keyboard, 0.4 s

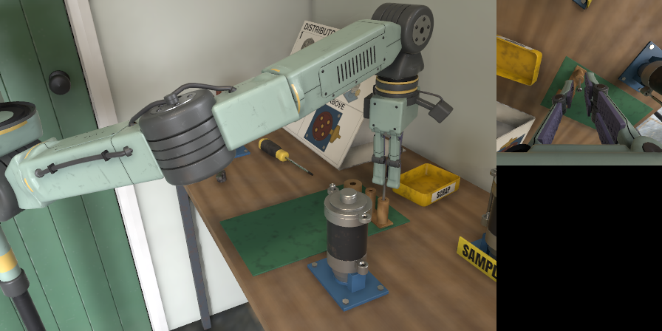R 214 384 663, 0 100 0, -60 0 -80, 18. Base. Camera 497, -4 47 88, 100 9 0

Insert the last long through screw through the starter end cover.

> x18
